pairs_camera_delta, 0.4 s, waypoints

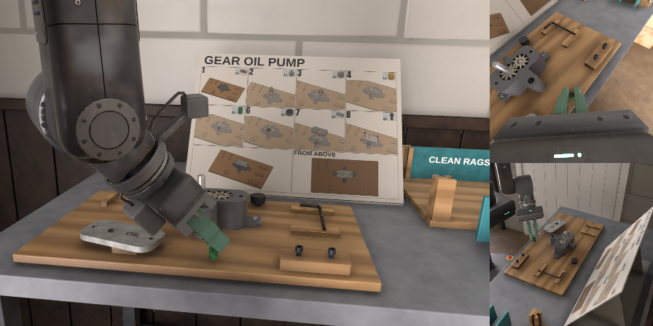R -38 92 496, 51 64 58, 59 23 -77, 11. Camera 272, 3 -96 -27

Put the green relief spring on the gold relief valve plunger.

position x=-10 y=-53 z=+33 rotation rx=+0.1 ry=+0.0 rz=+0.0 grip=-11
